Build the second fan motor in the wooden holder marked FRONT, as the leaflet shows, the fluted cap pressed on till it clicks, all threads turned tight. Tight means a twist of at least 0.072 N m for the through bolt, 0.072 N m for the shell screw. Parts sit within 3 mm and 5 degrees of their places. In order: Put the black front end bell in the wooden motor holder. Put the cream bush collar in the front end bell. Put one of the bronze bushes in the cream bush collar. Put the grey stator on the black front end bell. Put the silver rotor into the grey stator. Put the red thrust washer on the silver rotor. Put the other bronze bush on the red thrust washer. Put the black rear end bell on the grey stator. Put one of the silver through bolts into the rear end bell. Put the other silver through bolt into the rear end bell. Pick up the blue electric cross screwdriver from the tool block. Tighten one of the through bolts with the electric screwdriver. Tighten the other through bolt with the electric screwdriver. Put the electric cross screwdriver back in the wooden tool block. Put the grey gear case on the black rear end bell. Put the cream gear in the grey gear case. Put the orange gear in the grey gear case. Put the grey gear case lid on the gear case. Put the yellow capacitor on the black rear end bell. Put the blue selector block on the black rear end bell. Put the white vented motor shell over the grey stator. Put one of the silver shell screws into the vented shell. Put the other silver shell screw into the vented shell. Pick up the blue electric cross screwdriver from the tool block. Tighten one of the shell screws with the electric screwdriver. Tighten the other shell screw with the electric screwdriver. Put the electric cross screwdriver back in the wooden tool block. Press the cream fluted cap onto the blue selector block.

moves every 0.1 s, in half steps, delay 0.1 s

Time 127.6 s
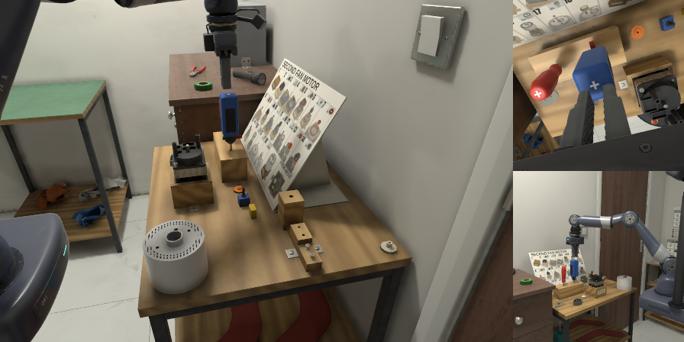C529 R483560450500600500520500402013e425496387

R500506500500498500540
R500506500500498502534
R500506500
R500508500
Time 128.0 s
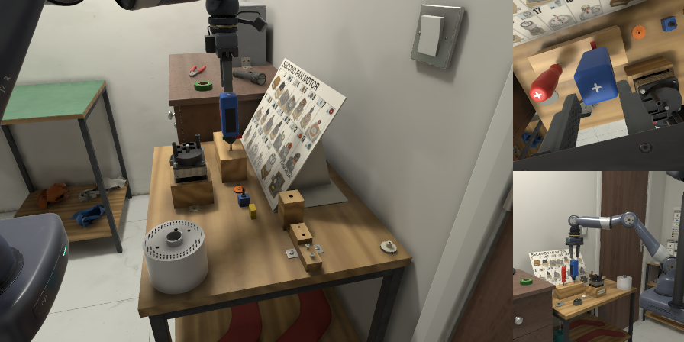C529 R483561451499600500521500402044e426497388

R500510498
R500518498
R500528498
R500546498
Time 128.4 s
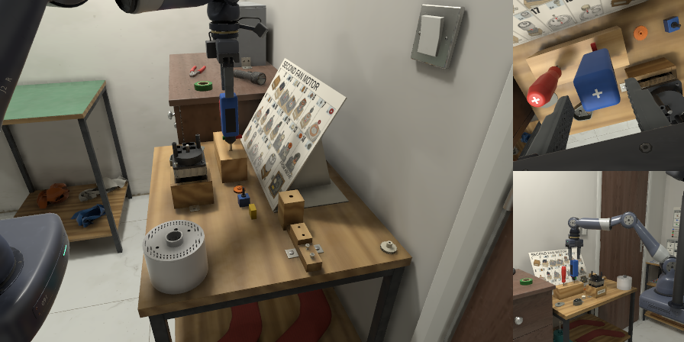C529 R483565451499600500521500402056e427498389

R500562498
R500568498
R500560498
R498544498
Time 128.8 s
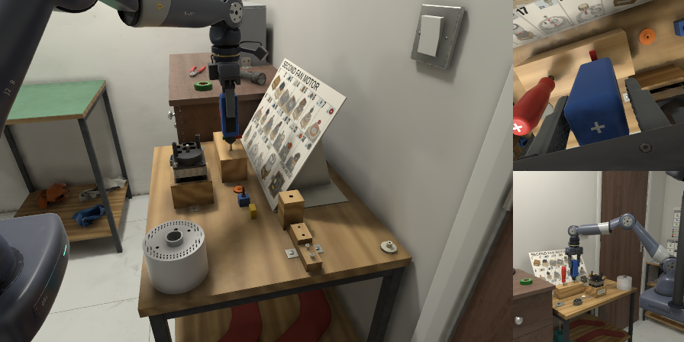C529 R483578451499600500521500402056e428500390

R498526498
R497510497
hold
hold
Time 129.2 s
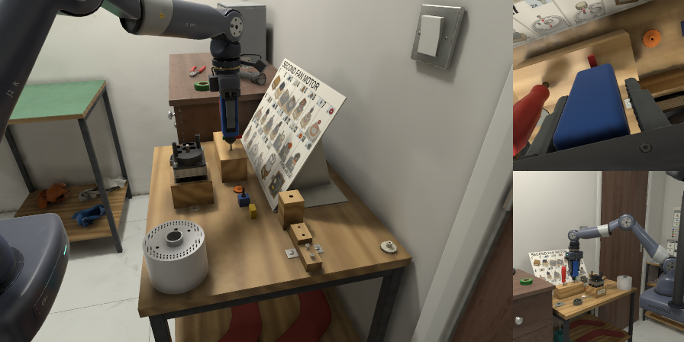C529 R483583451499600500521500402056e429501391

hold
R500498498500500500460
R500498498500500500460
R500498498500500500460
R500498498500500500460
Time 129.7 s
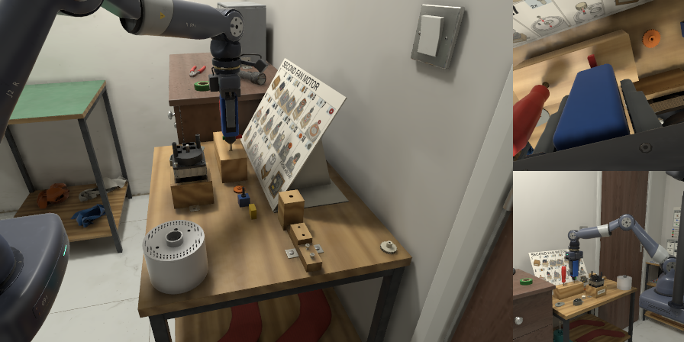C529 R483583451499600499521500402043e429501391

R500498498500500500490
R500498498500500500490
R500494498500500498490
R498482498
R500462498
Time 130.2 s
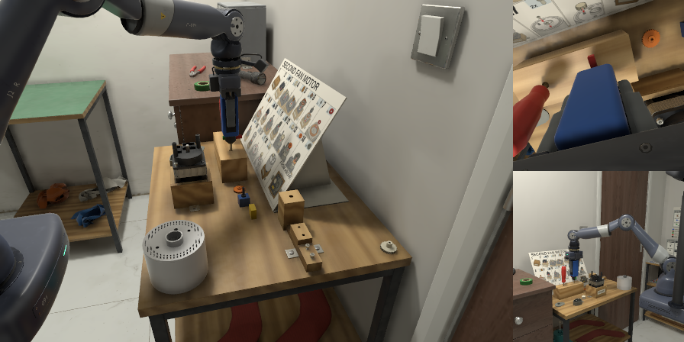C529 R483583451499600499521499402042e429501391

R499432496502500500500
R497408497
R494398493500498500500
R488398484
